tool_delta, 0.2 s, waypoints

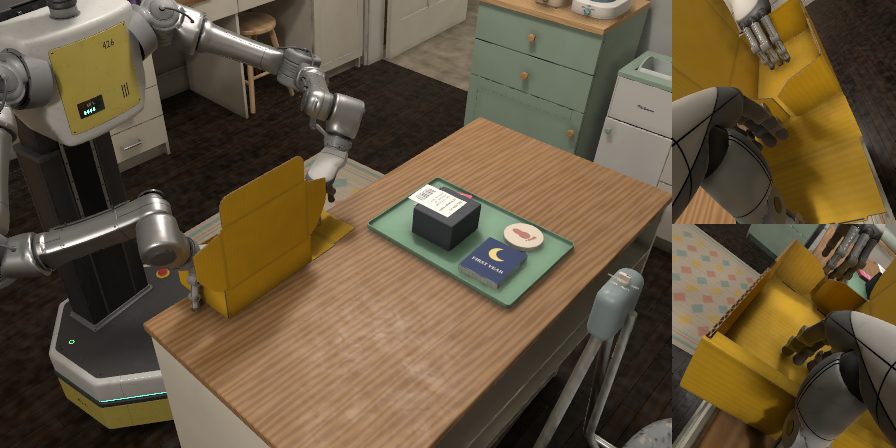R -264 965 1012, 2 100 0, 69 -1 72, 104, tips 9 -11 133, 26 113 134, 8 111 134, -12 113 132. L -49 932 1255, 0 100 -2, 48 2 88, 85, tips 10 0 134, 25 -101 136, 7 -102 136, -11 -102 131. Base. Camera 1822, -1 62 79, 100 1 0

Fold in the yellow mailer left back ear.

R502495513507502499486t500500500i499500501m501478502r500500500 L517540495513499496499i500500500m500500500r500500501 B500500500
